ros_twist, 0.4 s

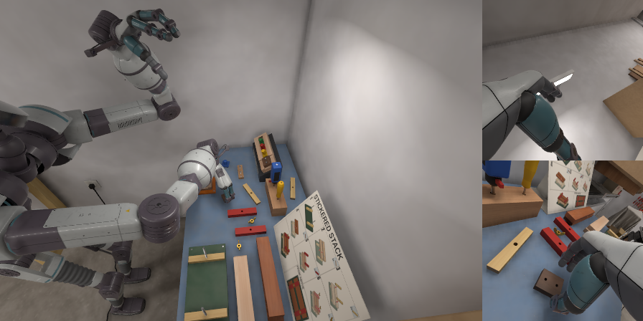R 733 150 56, 0 0 -100, 38 -93 0, 61, tips 21 17 154, 34 99 155, 9 99 154. L 615 83 756, 71 -46 -54, -38 40 -83, 119, tips 21 14 152, 30 -130 154, 6 -130 154. Base. Camera 757 -544 962, 6 71 -70, 99 -10 -1

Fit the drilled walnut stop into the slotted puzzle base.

right_twist: {linear: {x: 0.020, y: 0.010, z: -0.032}, angular: {x: 0.00, y: 0.00, z: 0.00}}
right_gripper: {position: 0.053}
right_thumb: {thumb_x: 0.000, thumb_y: 0.012, thumb_z: 0.000}
right_index: {index_x: 0.000, index_y: -0.013, index_z: 0.000}
right_middle: {middle_x: 0.000, middle_y: -0.013, middle_z: 0.000}
left_twist: {linear: {x: 0.000, y: 0.000, z: 0.000}, angular: {x: 0.00, y: 0.00, z: 0.00}}
left_gripper: {position: 0.119}
left_thumb: {thumb_x: 0.000, thumb_y: 0.000, thumb_z: 0.000}
left_index: {index_x: 0.000, index_y: 0.000, index_z: 0.000}
left_middle: {middle_x: 0.000, middle_y: 0.000, middle_z: 0.000}
cmd_vel: {linear: {x: 0.000, y: 0.000}, angular: {z: 0.000}}
